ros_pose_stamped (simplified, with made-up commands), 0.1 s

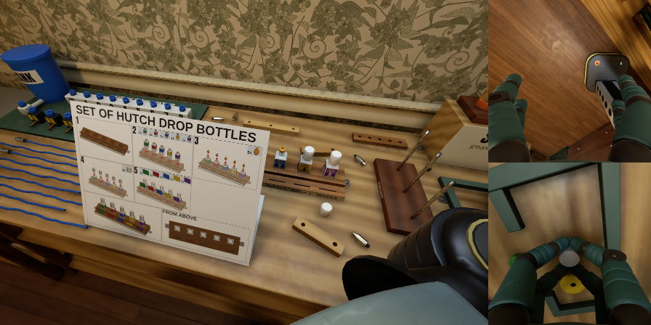R 49 -767 42, 0 0 -100, 55 -84 0, 0, tips 19 -7 131, 19 7 132, -19 6 132, -19 -7 132. L 328 402 242, 0 0 -100, 0 -100 0, 112, tips 19 66 131, 19 -66 131, -19 -66 131, -19 66 131. Base. Head -30 48. Camera 119 -42 519, 58 -34 -74, -51 -86 0
right_pose: {position: {x: 0.0492, y: -0.7675, z: 0.0425}, orientation: {x: 0.958, y: 0.286, z: 0.001, w: 0.001}}
right_gripper: {position: 0.0000}
right_thumb: {thumb_x: 0.0188, thumb_y: -0.0067, thumb_z: 0.1313}
right_index: {index_x: 0.0186, index_y: 0.0071, index_z: 0.1315}
right_middle: {middle_x: -0.0186, middle_y: 0.0061, middle_z: 0.1321}
right_ring: {ring_x: -0.0186, ring_y: -0.0068, ring_z: 0.1321}
left_pose: {position: {x: 0.3276, y: 0.4019, z: 0.2424}, orientation: {x: -1.000, y: 0.000, z: 0.001, w: 0.000}}
left_gripper: {position: 0.1117}
left_thumb: {thumb_x: 0.0186, thumb_y: 0.0661, thumb_z: 0.1311}
left_index: {index_x: 0.0186, index_y: -0.0661, index_z: 0.1310}
left_middle: {middle_x: -0.0186, middle_y: -0.0661, middle_z: 0.1310}
left_ring: {ring_x: -0.0186, ring_y: 0.0661, ring_z: 0.1310}
base: {forward: 0.0000, left: 0.0000, turn_left: 0.000}
head: {pan: -0.531, tilt: 0.830}

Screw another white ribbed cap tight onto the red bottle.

right_pose: {position: {x: 0.0802, y: -0.7623, z: 0.1030}, orientation: {x: 0.909, y: 0.416, z: 0.001, w: 0.000}}
right_thumb: {thumb_x: 0.0188, thumb_y: -0.0005, thumb_z: 0.1285}
right_index: {index_x: 0.0186, index_y: -0.0023, index_z: 0.1270}
right_middle: {middle_x: -0.0186, middle_y: -0.0040, middle_z: 0.1268}
right_ring: {ring_x: -0.0186, ring_y: 0.0038, ring_z: 0.1269}
left_pose: {position: {x: 0.3275, y: 0.4020, z: 0.2424}, orientation: {x: -1.000, y: 0.000, z: 0.001, w: -0.001}}
base: {forward: -0.0001, left: 0.0000, turn_left: 0.000}
